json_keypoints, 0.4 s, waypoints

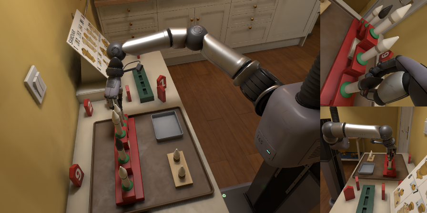R 546 -306 141, 0 -2 -100, 45 89 -2, 15, tips 12 25 104, 21 53 106, 6 52 105, -8 35 48. Base. Camera 471 297 666, -10 -72 -68, -98 20 -6
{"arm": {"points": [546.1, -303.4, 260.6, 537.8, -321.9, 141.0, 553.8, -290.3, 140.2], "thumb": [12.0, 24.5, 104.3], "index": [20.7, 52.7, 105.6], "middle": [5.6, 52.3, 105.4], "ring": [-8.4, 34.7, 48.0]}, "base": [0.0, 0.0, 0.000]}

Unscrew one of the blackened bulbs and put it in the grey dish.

{"arm": {"points": [544.9, -305.9, 259.5, 544.5, -316.3, 139.5, 545.0, -295.9, 139.5], "thumb": [14.3, 38.4, 100.3], "index": [18.7, 42.2, 101.8], "middle": [5.4, 43.8, 102.2], "ring": [-8.4, 35.5, 47.2]}, "base": [-0.1, -0.1, -0.001]}
